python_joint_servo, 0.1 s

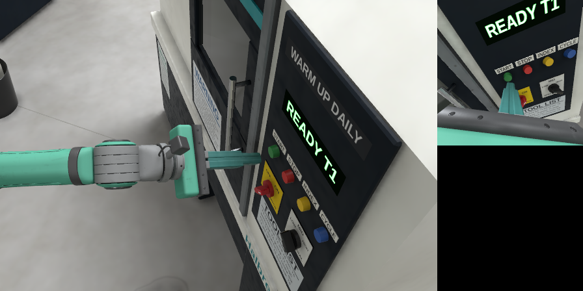R joints 22 83 84 92 134 33 -9, 319 -821 1133, -5 -94 -34, -86 22 -47, 0. Camera -103 -550 1771, 58 -27 -77, -39 -92 3
arm.servo_j([0.378, 1.444, 1.465, 1.612, 2.336, 0.577, -0.160])
arm.gripper.move(0.000)

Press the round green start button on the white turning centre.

arm.servo_j([0.412, 1.445, 1.462, 1.565, 2.330, 0.566, -0.150])
